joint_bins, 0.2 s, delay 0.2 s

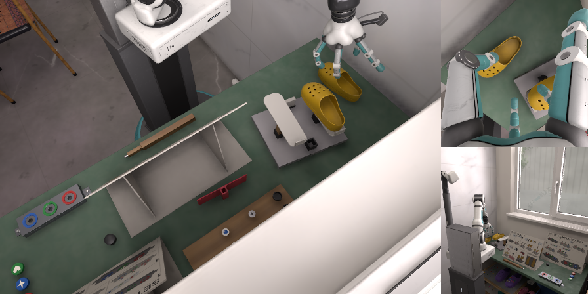R joints -33 25 107 -11 33 143, 558 295 151, 28 6 -96, -18 -98 -11, 96, tips 0 -56 147, 110 -35 132, 33 45 146, -33 45 147, -113 -36 129. Torso joints 684. Camera 800 -388 867, -36 28 -89, 68 73 -5

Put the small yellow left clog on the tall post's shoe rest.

120 141 120 113 132 147 156 128 128 128 128 128 128 128 128 128 128 128 128 128 128 128 128
